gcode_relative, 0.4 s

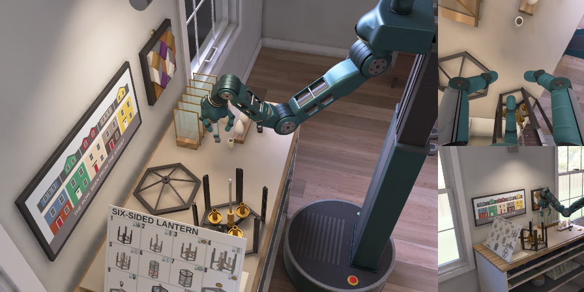R 537 204 1045, -8 -5 -100, -96 26 6, 53, tips 0 -35 153, 30 17 153, -30 17 153. Base. Camera 174 1265 2116, 23 -66 -71, -95 -30 -3

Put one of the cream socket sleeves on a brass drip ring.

G91 G1 X11.0 Y-35.1 Z-7.5 A-0.2 B0.6 C-5.0 S42.0
M100 (thumb) 0.0 4.3 0.0
M100 (index) -5.1 -2.6 0.1
M100 (middle) 5.0 -3.1 0.1
